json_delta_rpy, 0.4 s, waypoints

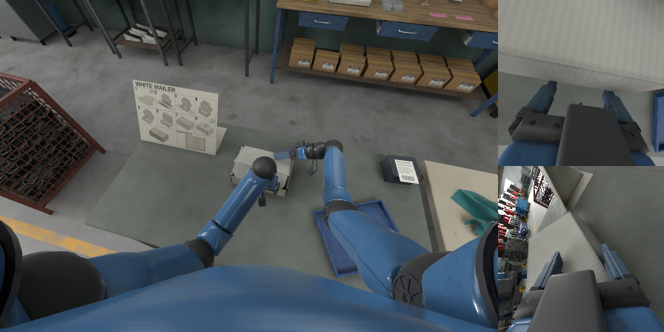R 620 -140 101, 21 86 -47, 61 -48 -62, 77. L 459 -60 90, 16 -5 -99, -29 -96 0, 89. Base. Head 0 58. Camera 99 0 841, 53 0 -85, 0 -100 0

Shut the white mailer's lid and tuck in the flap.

{"right": {"position": {"x": -1.7, "y": 1.0, "z": 1.8}, "rotation": {"roll": 0.0, "pitch": 0.6, "yaw": 0.0}, "grip": 0.87}, "left": {"position": {"x": 20.8, "y": -6.0, "z": 8.6}, "rotation": {"roll": 2.4, "pitch": 7.6, "yaw": 0.4}, "grip": 0.79}, "base": {"forward": 0.1, "left": -0.1, "turn_left": 0.0}}
